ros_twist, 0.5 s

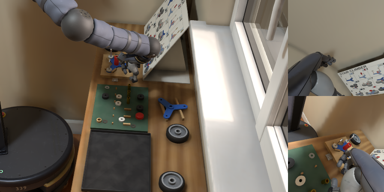R 457 -299 812, 0 -1 -100, -28 96 -1, 17, tips 17 24 106, 17 70 107, 6 43 74, -10 40 66, -21 39 59. L 610 -23 1314, 0 0 -100, -100 0 0, 96, tips 15 12 123, 21 -106 124, 4 -106 125, -13 -107 122, -28 -104 102. Camera 111 -1605 1815, 24 74 -63, 97 -24 8

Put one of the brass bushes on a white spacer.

right_twist: {linear: {x: 0.004, y: -0.029, z: -0.005}, angular: {x: 0.02, y: 0.00, z: 0.10}}
right_gripper: {position: 0.017}
right_thumb: {thumb_x: 0.000, thumb_y: 0.000, thumb_z: 0.000}
right_index: {index_x: 0.000, index_y: 0.000, index_z: 0.000}
right_middle: {middle_x: 0.000, middle_y: 0.000, middle_z: 0.000}
right_ring: {ring_x: 0.000, ring_y: 0.000, ring_z: 0.000}
right_little: {little_x: 0.000, little_y: 0.000, little_z: 0.000}
left_twist: {linear: {x: 0.000, y: 0.000, z: 0.000}, angular: {x: 0.00, y: 0.00, z: 0.00}}
left_gripper: {position: 0.096}
left_thumb: {thumb_x: 0.000, thumb_y: 0.000, thumb_z: 0.000}
left_index: {index_x: 0.000, index_y: 0.000, index_z: 0.000}
left_middle: {middle_x: 0.000, middle_y: 0.000, middle_z: 0.000}
left_ring: {ring_x: 0.000, ring_y: 0.000, ring_z: 0.000}
left_little: {little_x: 0.000, little_y: 0.000, little_z: 0.000}
